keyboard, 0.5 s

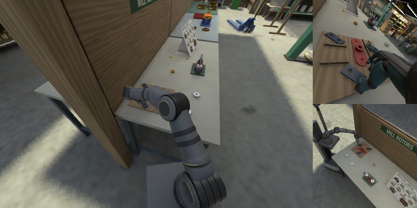R -84 617 574, -14 96 26, 88 0 48, 29, tips 13 10 91, 13 68 91, 6 36 63. Base. Head -6 49. Camera 670, 0 75 66, 100 0 0

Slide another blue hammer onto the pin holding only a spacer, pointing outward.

> a6 f38 w12 x1
